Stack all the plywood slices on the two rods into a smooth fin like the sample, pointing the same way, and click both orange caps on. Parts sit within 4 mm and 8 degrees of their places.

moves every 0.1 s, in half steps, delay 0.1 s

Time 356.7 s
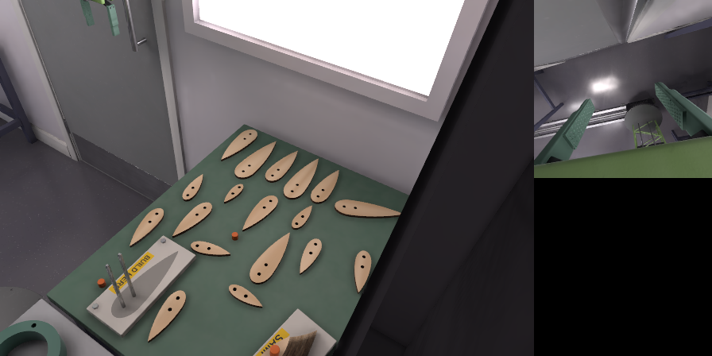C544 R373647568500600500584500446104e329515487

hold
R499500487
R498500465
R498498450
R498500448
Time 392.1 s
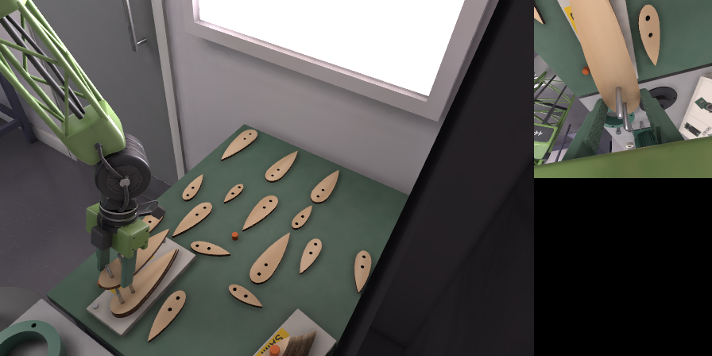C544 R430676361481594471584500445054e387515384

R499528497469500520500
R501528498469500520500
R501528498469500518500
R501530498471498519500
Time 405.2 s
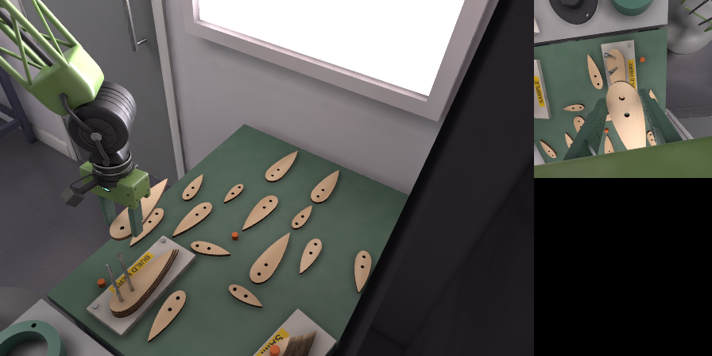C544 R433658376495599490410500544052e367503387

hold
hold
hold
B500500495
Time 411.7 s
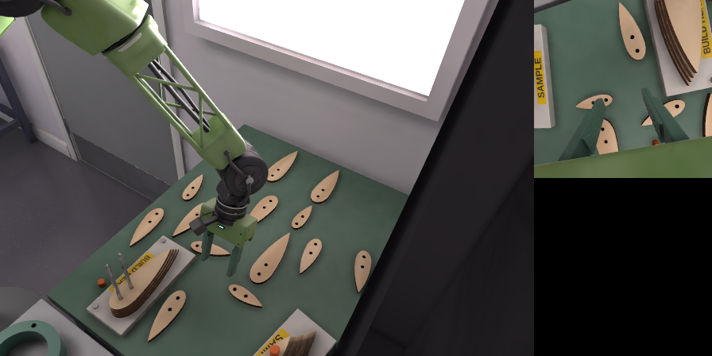C544 R479691379483595473415500553059e418541395

R575518518531500480500
R574522520529500481500
R568524518525500484500
R555526513518500487500
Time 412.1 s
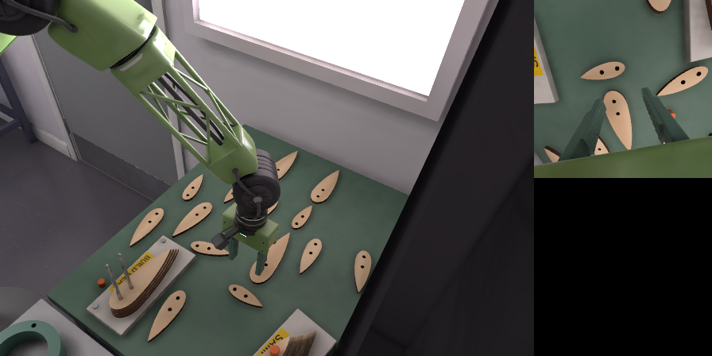C544 R495695383495600493415500553059e421544389

R536528507509500493500
R518524505
R506512502503498499500
hold
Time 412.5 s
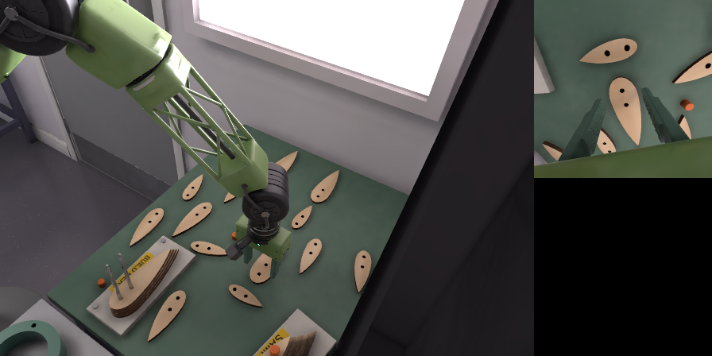C544 R501700384499600499415500553059e425550387

hold
hold
R501514498
R501528498500502500500
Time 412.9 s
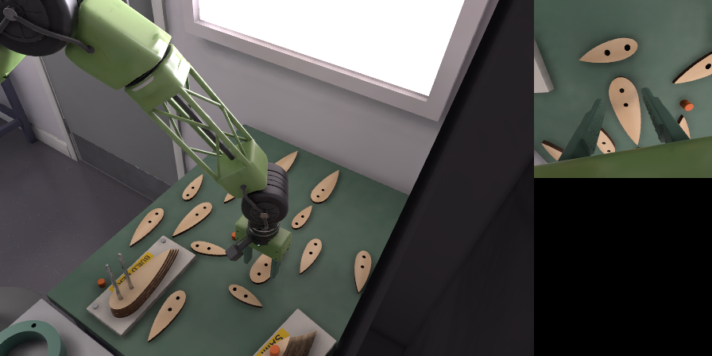C544 R501700384500600500415500552059e425550387

R501530498
R498522499
R500514500
R500510500
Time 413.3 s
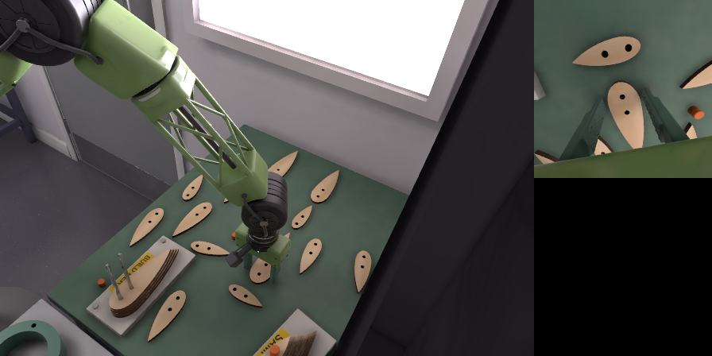C544 R501706384500600500415500553059e428553387

R500504500
hold
hold
R500500500500500500488
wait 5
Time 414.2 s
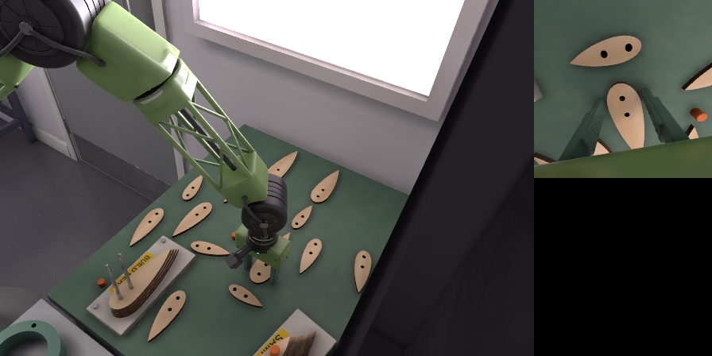C544 R501707384500600500415500553059e429554387

hold
hold
R496490499
R489468496500500500497
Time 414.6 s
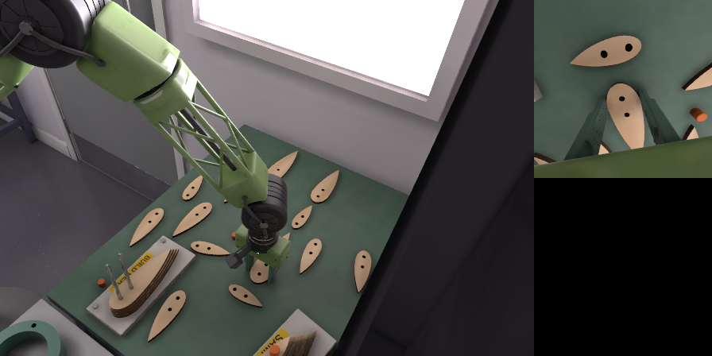C544 R501707384500600500415500553050e429554387

R471446491501500498497
R452434486
R435430479
R426430476
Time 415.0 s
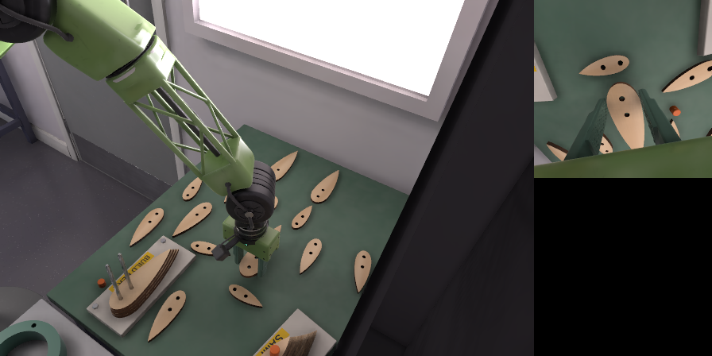C544 R494695382501600500415501553050e421545386

R422432474499500502500
R419436476
R418438475
R416440472
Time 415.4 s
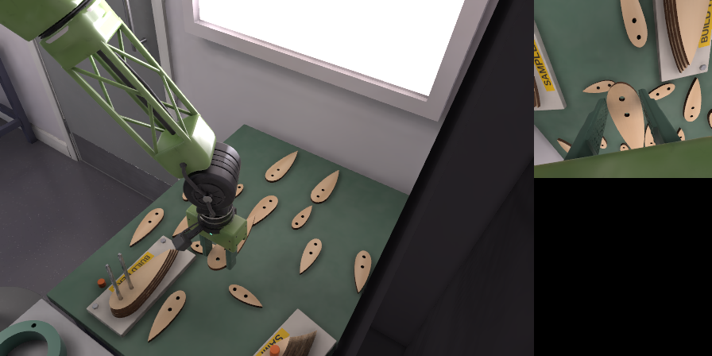C544 R477681377501600500415501553050e406530383

R416442472
R415444472499502502500
R412446473
R410450472
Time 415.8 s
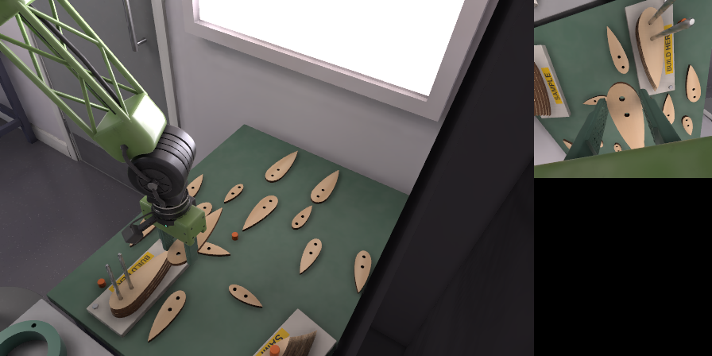C544 R459669370501600500416501554050e389517380

R410456472
R413462471
R420476474
R429492477502502501500
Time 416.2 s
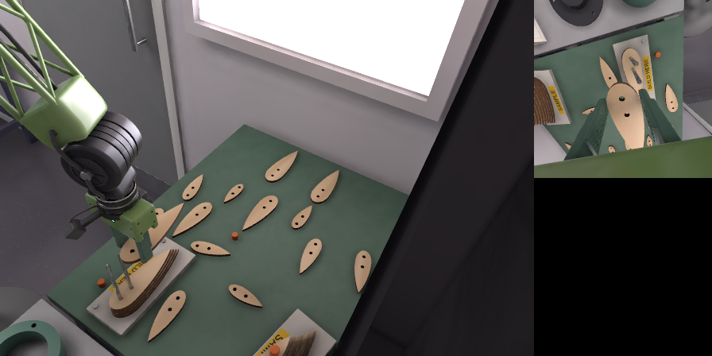C544 R440660365501600500416501554050e371506378

R448508484
R469522490
R487524495
hold
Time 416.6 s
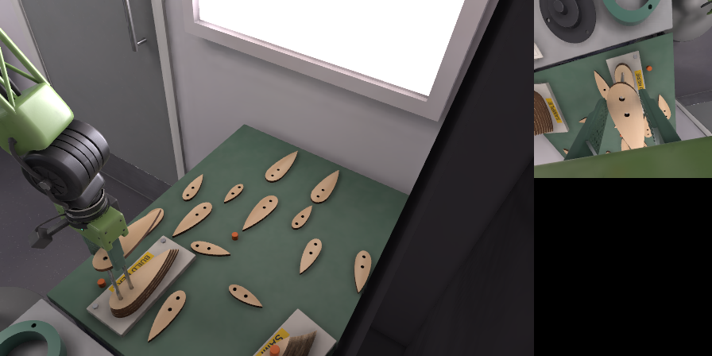C544 R430662362501600500416500554050e365503376

hold
hold
hold
R500506500
R500510500
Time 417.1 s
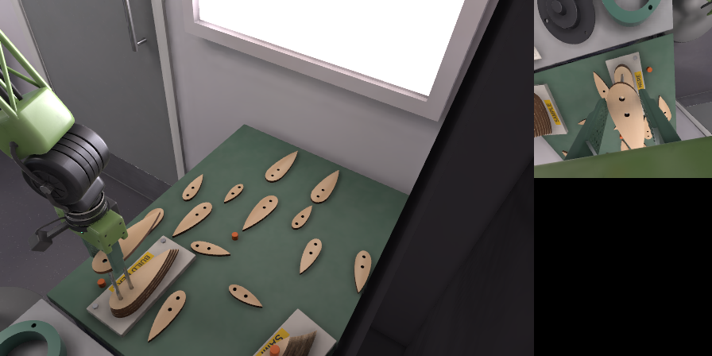C544 R430663361500600500416500554050e366504375

R502512501
R500512500
R500514500
R500516500497500501500
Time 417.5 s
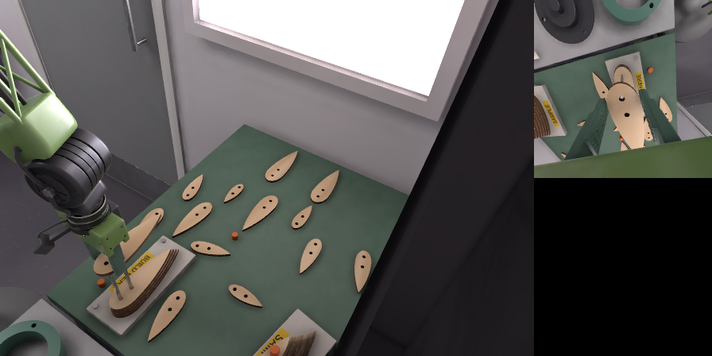C544 R430665362500600500416500554050e368505375

R498520499494500504500
R498524499488500508500
R499526497480500514500
R499526497471500519497
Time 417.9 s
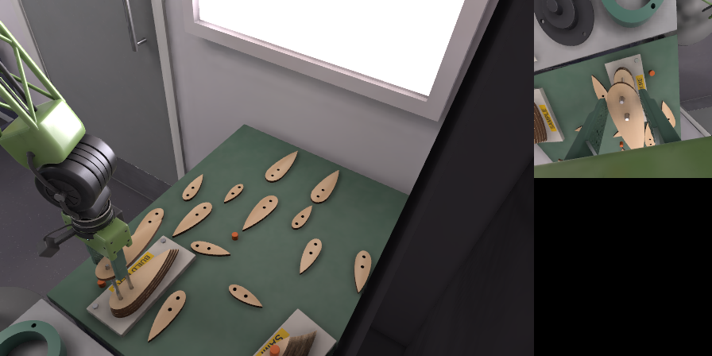C544 R430670361497600496416500554050e373507376

R499526497467500519500
R499528497467500519500
R499528497467500519500
R499528497467500519506
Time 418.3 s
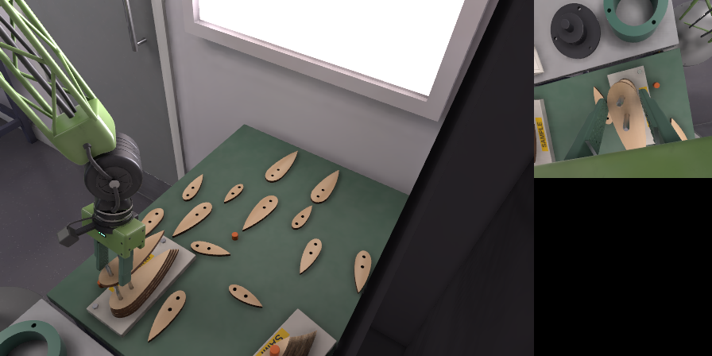C544 R429675361483595474416500554050e385514382

R499526497469500520500
R499526497468500522500
R498526499468500522500
R498526499467500519500
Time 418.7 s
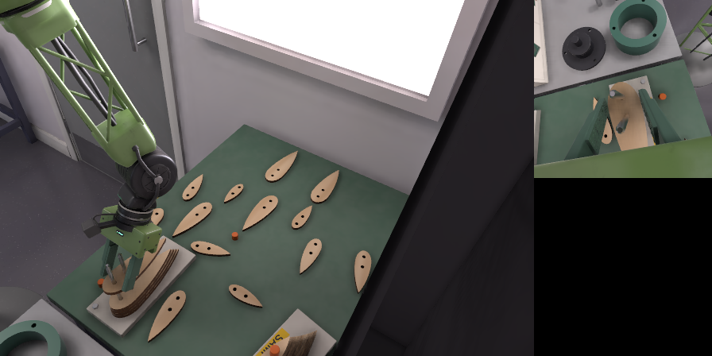C544 R429681360470583453416500554050e399524390

R500520500467500519500
R500518500471500519500
R500528500491500507500
R500540500508500495500
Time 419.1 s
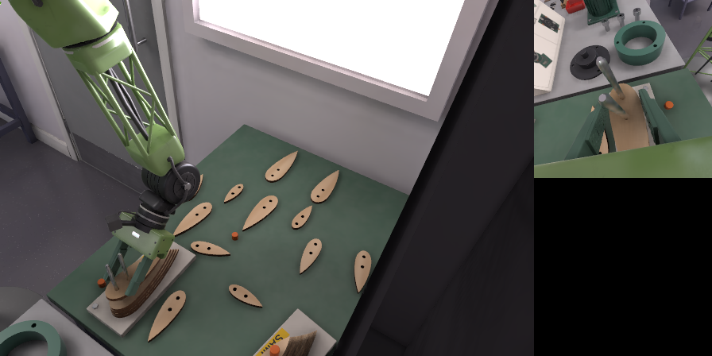C544 R429686360459564436416500554050e414537398

R500534500512500492500
R500522500
R500510500503500499500
hold
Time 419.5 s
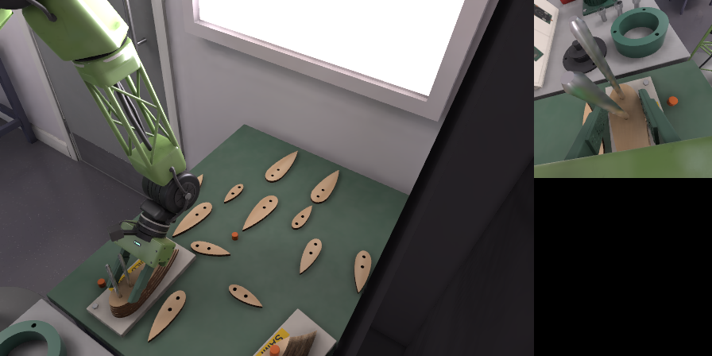C544 R429692360461568439416501554050e416540397

hold
R500500500500500500500
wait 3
R500500500500500500515
R500500500500500500508
hold
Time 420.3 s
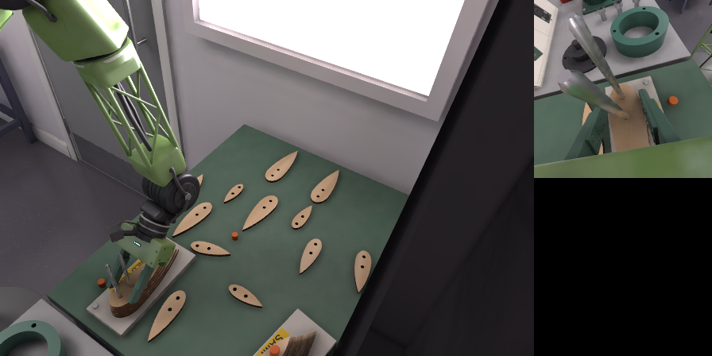C544 R429692360461568439416500554050e416540397

hold
R504496506
R513486522
R527478540
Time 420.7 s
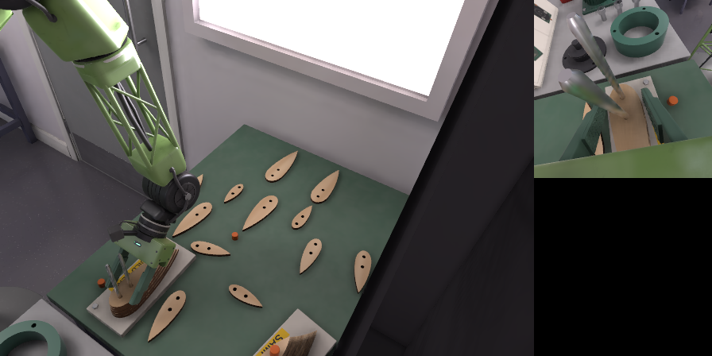C544 R429692360461568439416500554058e416540397

R545482560
R555492575
R560498583
R562500584503502499500
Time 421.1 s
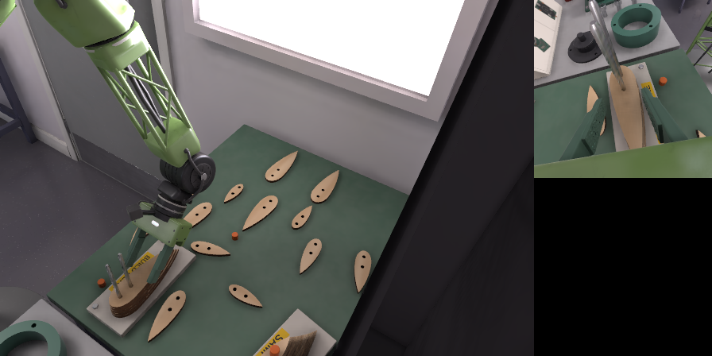C544 R438688372461568439416500554058e416540406

R564502584
R565504583506500496500
R566508585512500492500
R565508587520502488500
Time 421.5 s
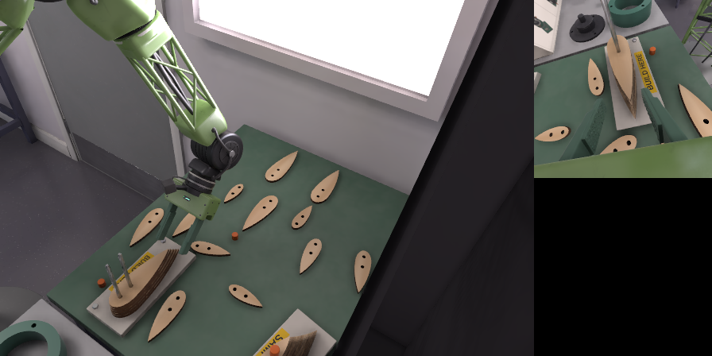C544 R452689391461570440416500555058e419545417

R567510588523502485500
R569512588524500483500
R568512590526500482500
R570514591529502481500
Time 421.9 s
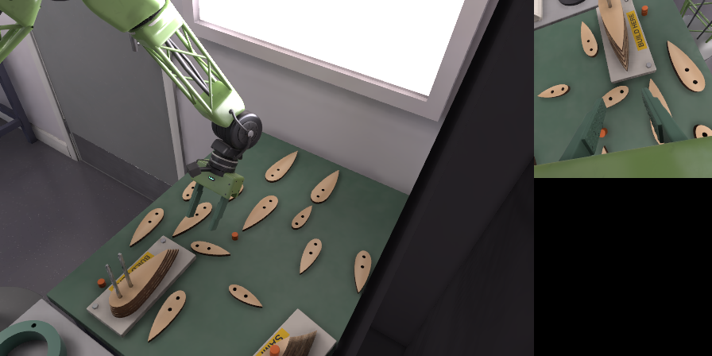C544 R466691409468582452417500556058e419547423

R571512589529502481500
R570514591529500479500
R570514591529500479500
R571514589529502481500
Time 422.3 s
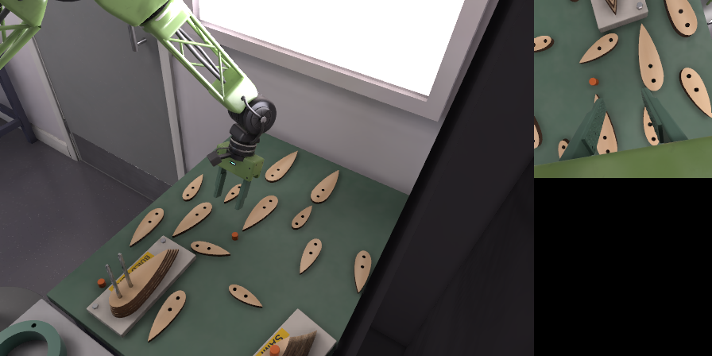C544 R481693429479593470417500556058e420549428

R573516590527502480500
R571516589526500482500
R566514585524500483500
R561516577518500486500
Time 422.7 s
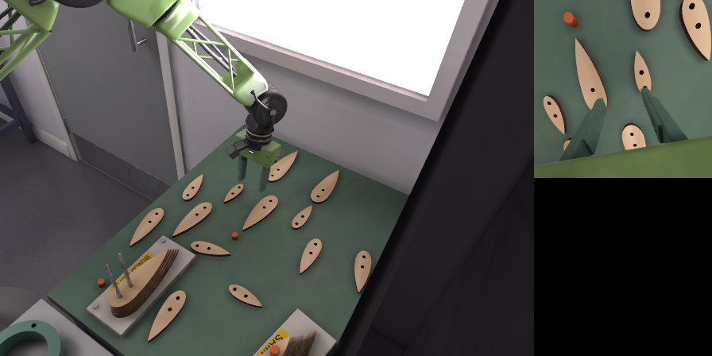C544 R496696449492599488418500557058e422553432

R552514565515500489500
R544514553511502494500
R533510538506502496500
R520510525
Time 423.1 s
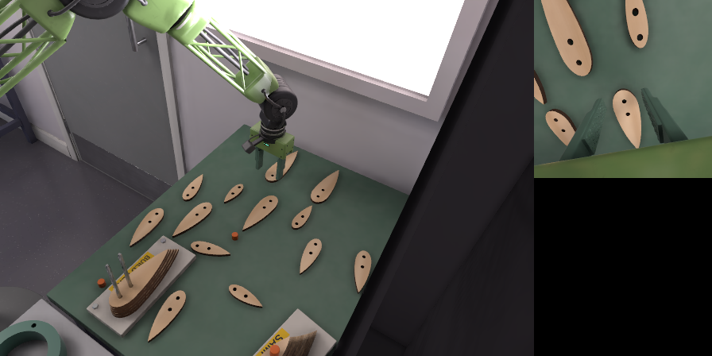C544 R507699463499600499418500557058e426560436

R508506512
hold
hold
hold
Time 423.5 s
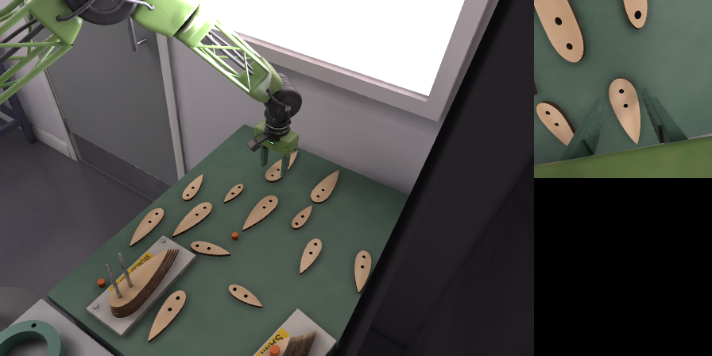C544 R510701467500600499418500558058e427562438

R503514499
R503524499
R503528499
R499522497
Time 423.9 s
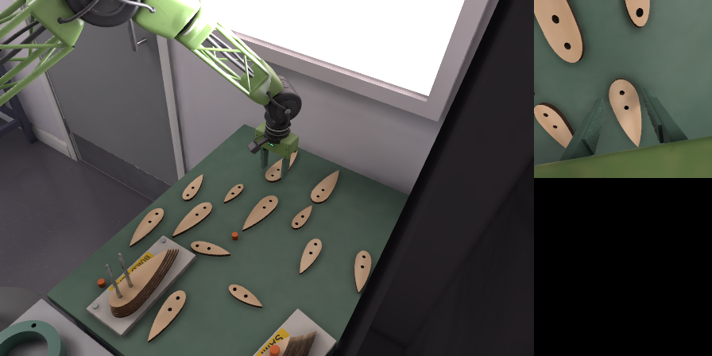C544 R510703467500600500418500558058e428564439

R498516499
R500510500
R500504500
hold
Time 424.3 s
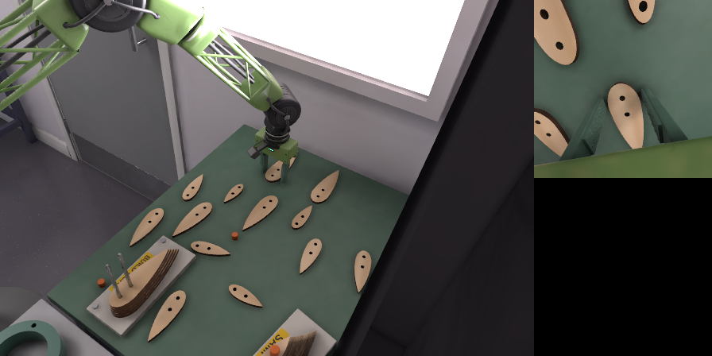C544 R510707466500600500418500558058e429566439

hold
R500500500500500500488
hold
hold
hold
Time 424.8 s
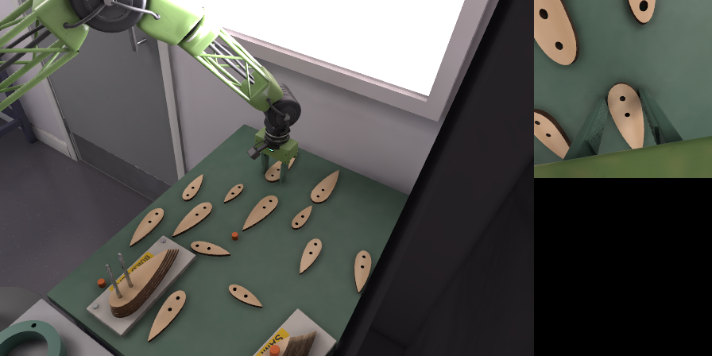C544 R510707466500600500418500558048e429566439

R496492494
R486476482500500500497
R470462461
R456456442
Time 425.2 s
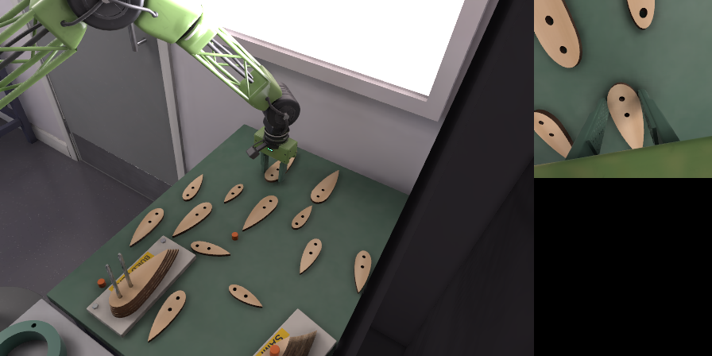C544 R509705465500600500418500558048e428564438

R446454428500498500500
R442452422
R440454421
R439456423
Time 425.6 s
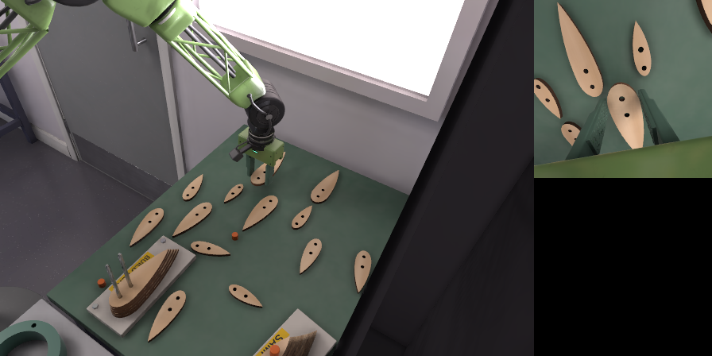C544 R498695450501600500418500557048e420549428

R440456421
R440456421
R439456419500498500500
R438458421
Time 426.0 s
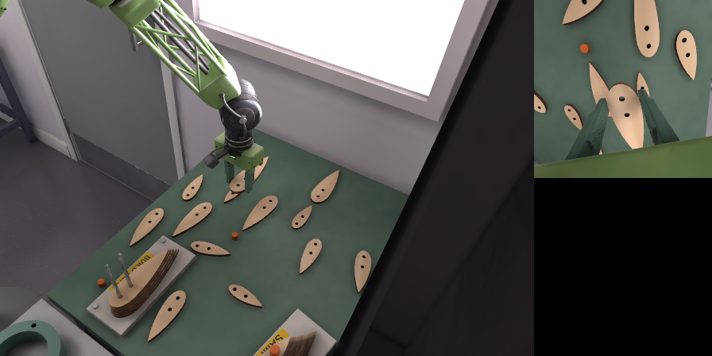C544 R485686434501600500418501557048e410536417

R440458421
R441460420
R439460419499498502500
R439462419
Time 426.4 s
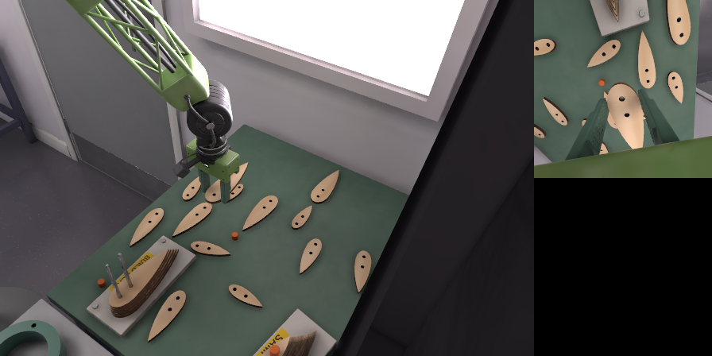C544 R472677416501600500417501556048e399524406

R439464419
R439464419
R438464421
R437466418499498502500
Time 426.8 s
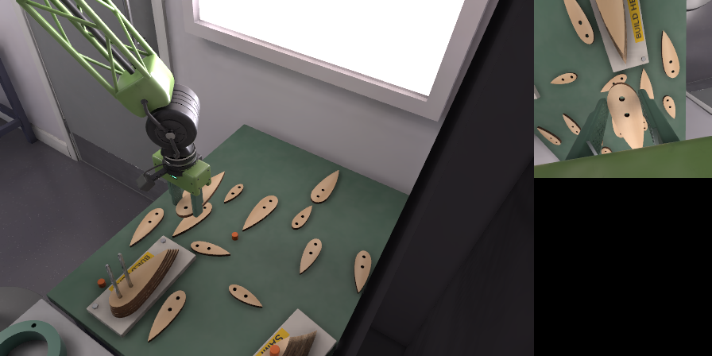C544 R459669399501600500417501555048e387515396

R438468416
R438470416
R439474419
R438480421
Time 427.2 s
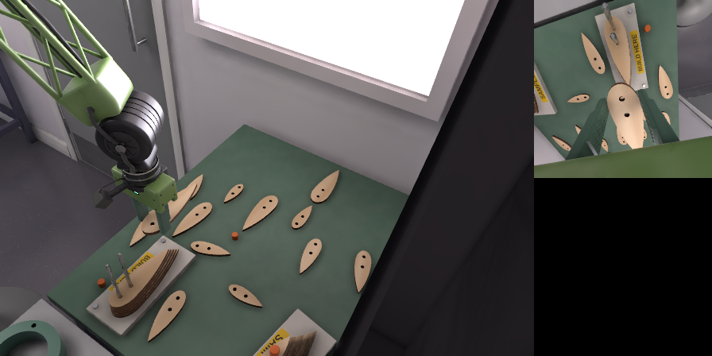C544 R445662381500600500416500555048e374507386

R444490427
R453500437
R465512452
R477520470
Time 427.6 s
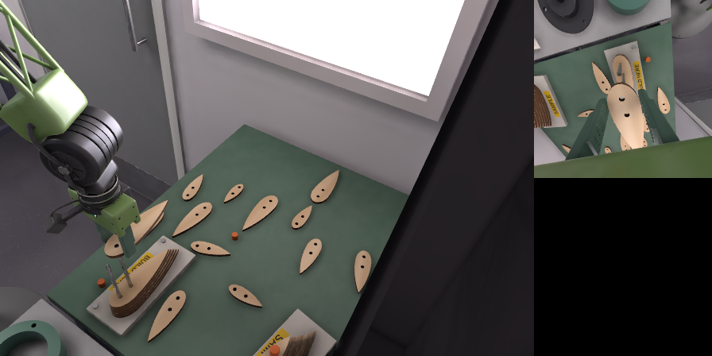C544 R433660366500600500416500555048e366503378

R489520485
R496512494500498500500
hold
hold
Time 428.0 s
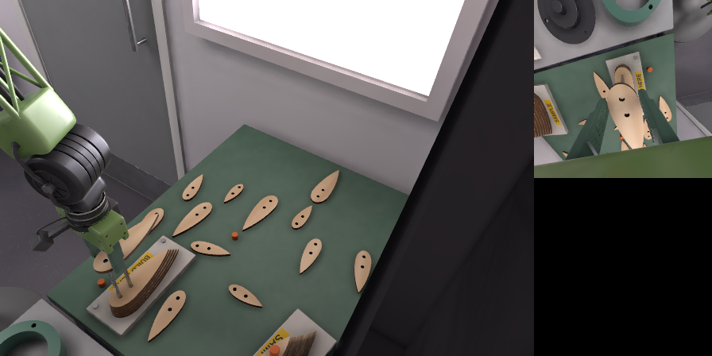C544 R430663361500600500416500554048e367504375

hold
R502504501500502500500
R499508502
R499512502
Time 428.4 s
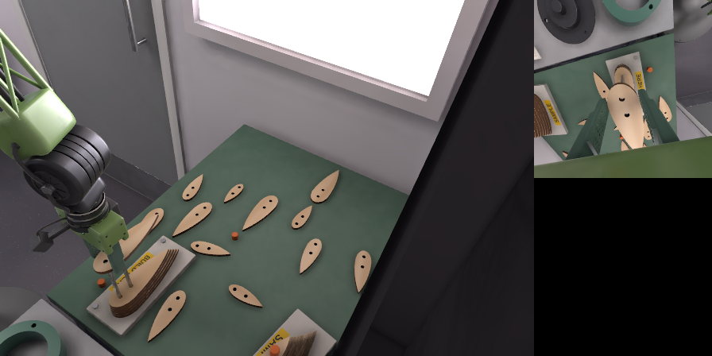C544 R430664361500600500416500555048e367504375

R500512500
R502514501
R500516500497502501500
R498520499494502504500
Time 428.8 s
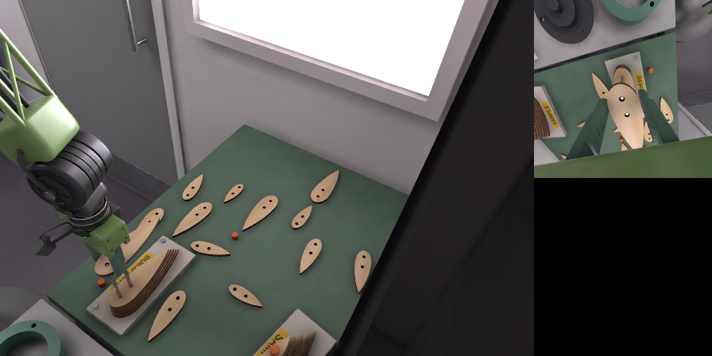C544 R430666362500600500416500555048e369505375

R498524499488500508500
R498524499480500514500
R499524497472500517500
R499524497469500520500
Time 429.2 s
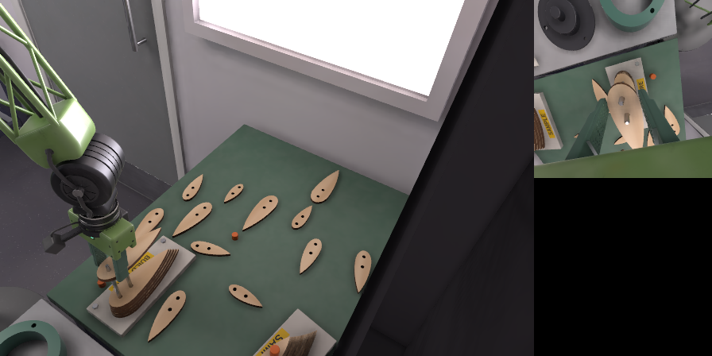C544 R430671361492599489417500555048e375508377

R499524497468500522500
R499524497466500521500
R499524497467500519500
R501524498469500520500
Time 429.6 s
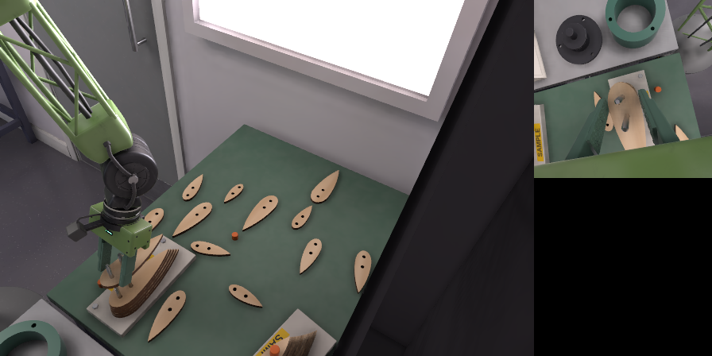C544 R429677361477591466417500555048e388516385

R499524497469500520500
R500524500468498522500
R500524500468498522500
R500524500469500520500
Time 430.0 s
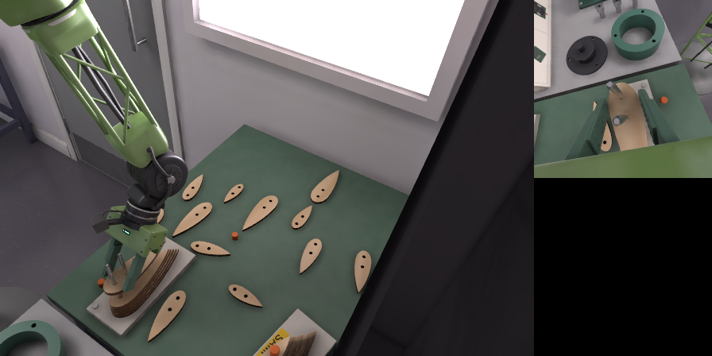C544 R429681360464576446416500555048e402526392

R500524500472500517500
R500528500489500506500
R499532502508500495500
R500526500512500492500
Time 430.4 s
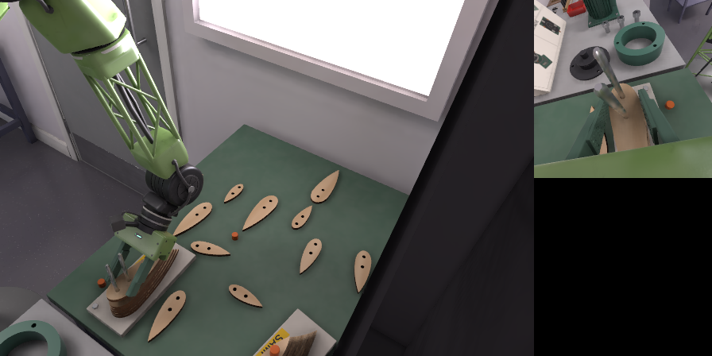C544 R429687360458565436416500555048e414538398

R500518500
R500510500
hold
hold
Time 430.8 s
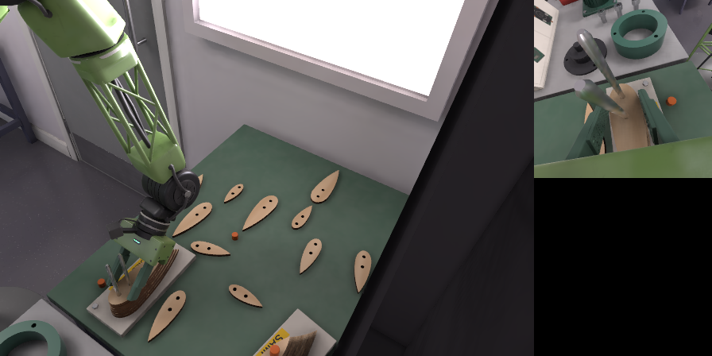C544 R429690360460569439416501555048e415538397

R500500500502500501508
hold
R500500500500500500500
hold
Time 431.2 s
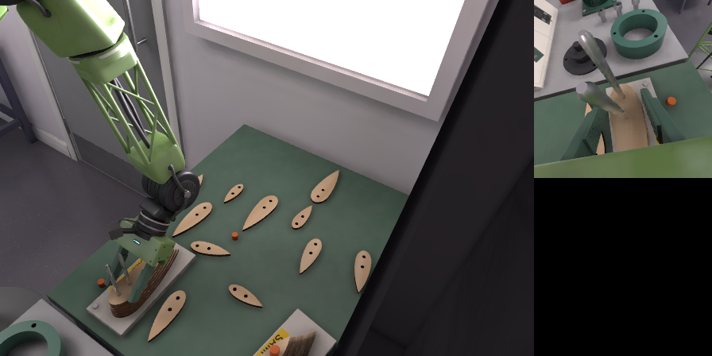C544 R429690360460569439416500555056e415538397

R503498503
R513484516
R528472534
R548470553
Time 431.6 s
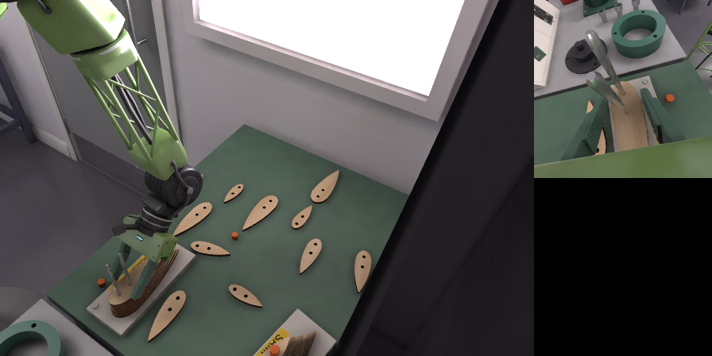C544 R431688362460569439416500555056e414538398

R567476564
R582486570
R587494570
R589500570503500499500
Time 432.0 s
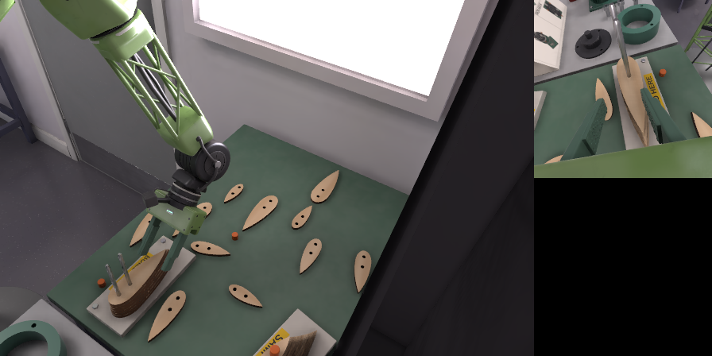C544 R446684376460569439416500555056e415539406

R589504570506500496500
R589506568509500493500
R591512569515500489500
R593512570520500486500
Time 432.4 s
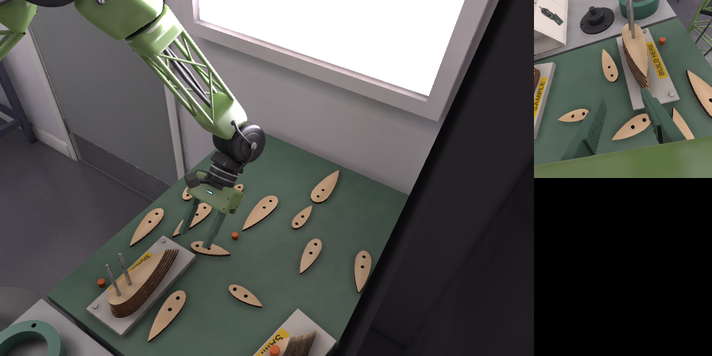C544 R465685392462573443417500555056e420545414

R595514571524500483500
R597518571526498482500
R597518571528498483500
R598518569529500481500
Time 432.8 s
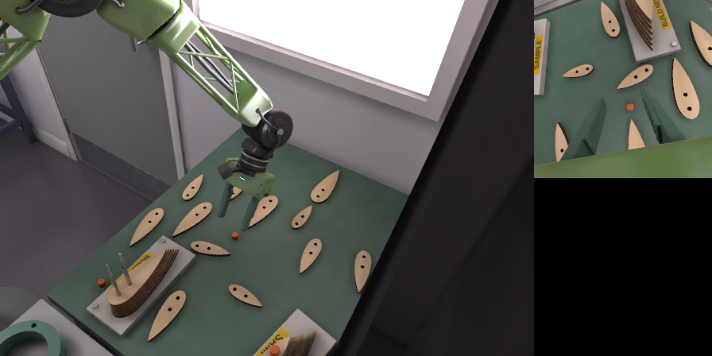C544 R486687407472586457416500555056e423551418

R600522570529500481500
R597520571529500481500
R599522572529500481500
R600522570527500480500
